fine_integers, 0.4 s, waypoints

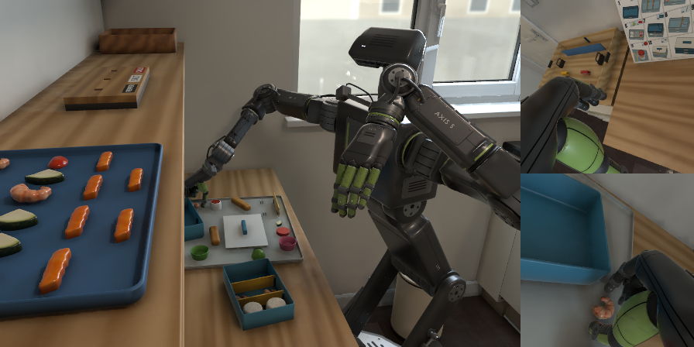R 471 -435 19, 0 0 -100, 86 -50 0, 25, tips 15 20 124, 15 75 125, 6 43 72, -10 41 64, -22 40 58. L 376 334 375, -1 1 -100, -90 -43 0, 96, tips 15 12 123, 21 -106 124, 4 -106 125, -13 -107 122, -28 -104 102. Base. Camera 848 926 740, -39 -83 -40, -91 42 0
47082,-43467,1865,27236,15623,67,2451,1510,1952,12423,1491,7460,12534,639,4347,7228,-986,4082,6449,-2167,3957,5807,37650,33356,37462,-26523,16807,140,9600,1503,1198,12309,2111,-10566,12423,398,-10620,12530,-1255,-10690,12155,-2815,-10438,10222,0,0,0

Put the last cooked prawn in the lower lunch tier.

47103,-43519,2165,27269,15596,52,2157,1504,2214,12418,1466,7437,12530,639,4342,7161,-982,4008,6394,-2069,3959,5796,37654,33334,37474,-26515,16801,142,9600,1501,1197,12309,2112,-10565,12424,398,-10618,12530,-1256,-10691,12154,-2815,-10436,10223,-2,-2,3
